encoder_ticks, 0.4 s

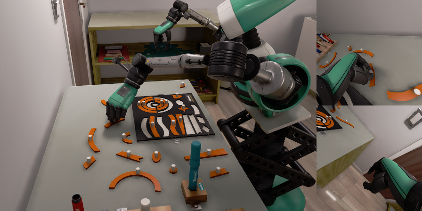R joints 130 108 -77 128 -79 82 -173, 419 -378 115, 0 0 -100, 96 26 0, 15, tips 15 25 124, 15 68 125, 6 44 74, -9 40 65, -21 39 59. L joints 143 26 -123 94 78 -75 122, 668 120 21, 18 -15 -97, -64 -77 0, 0, tips 15 -36 124, 16 -58 125, 6 -44 67, -10 -40 60, -21 -40 54. Torso joints 88. Base. Camera 628 999 550, -12 -87 -48, -99 14 0
3531,3273,1175,3504,1150,2980,84,15,15,25,124,15,68,125,6,44,74,-9,40,65,-21,39,59,3673,2339,648,3114,2937,1194,3432,0,15,-36,124,16,-58,125,6,-44,67,-10,-40,60,-21,-40,54,88,0,0,2048

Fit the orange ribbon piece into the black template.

3529,3275,1172,3506,1148,2977,84,16,15,26,124,15,68,125,6,44,74,-10,39,65,-21,39,59,3702,2352,656,3126,2957,1190,3396,0,16,-43,122,17,-52,123,6,-44,64,-10,-41,58,-21,-41,52,90,0,0,2048
